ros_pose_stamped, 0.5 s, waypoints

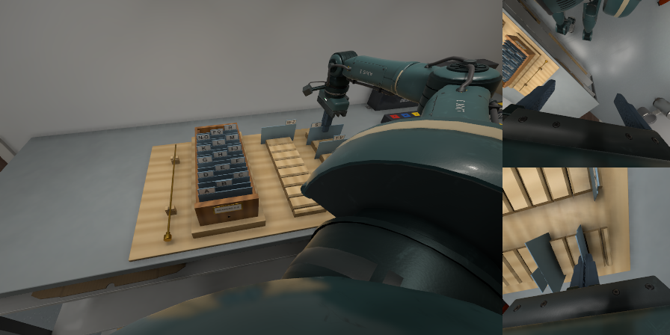R 334 -686 79, 0 0 -100, 82 -58 0, 1. L 311 166 513, 0 0 -100, 0 100 0, 110. Base. Head -46 44. Camera 86 -59 497, 49 -52 -70, -72 -69 0
right_pose: {position: {x: 0.3340, y: -0.6862, z: 0.0790}, orientation: {x: 0.889, y: 0.459, z: 0.000, w: 0.002}}
right_gripper: {position: 0.0009}
left_pose: {position: {x: 0.3107, y: 0.1665, z: 0.5126}, orientation: {x: -0.001, y: 1.000, z: 0.001, w: 0.001}}
left_gripper: {position: 0.1100}
base: {forward: 0.0000, left: 0.0000, turn_left: 0.000}
head: {pan: -0.808, tilt: 0.773}

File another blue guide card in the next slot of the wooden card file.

right_pose: {position: {x: 0.3367, y: -0.6821, z: 0.1859}, orientation: {x: 0.889, y: 0.458, z: 0.000, w: 0.002}}
right_gripper: {position: 0.0001}
left_pose: {position: {x: 0.3106, y: 0.1666, z: 0.5127}, orientation: {x: -0.001, y: 1.000, z: 0.001, w: 0.001}}
base: {forward: -0.0001, left: 0.0001, turn_left: 0.000}
